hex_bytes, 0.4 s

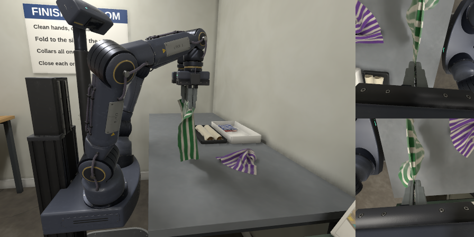R 53 107 688, 0 100 0, 99 0 15, 2. L 32 107 835, 0 100 0, -99 0 -15, 2. Base. Camera 401, 0 22 97, 100 -1 0

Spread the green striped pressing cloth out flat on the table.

7DB8238047E2801801F7A8207DE80480C807800F7F800800800
